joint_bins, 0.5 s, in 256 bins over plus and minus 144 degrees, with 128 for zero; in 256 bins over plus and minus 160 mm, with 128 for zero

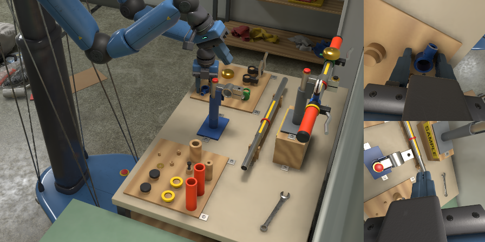R joints -17 25 104 0 -95 -67, 638 -43 314, 54 16 -83, 84 -14 52, 0. L joints -6 9 79 0 -87 -68, 486 174 13, 0 0 -100, -96 -28 0, 44. Torso joints 834. Base. Camera 1016 -1218 1088, -32 70 -64, 91 40 -1

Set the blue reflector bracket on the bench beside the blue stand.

128 128 128 128 128 128 14 128 128 128 128 128 128 0 128 128 128 128
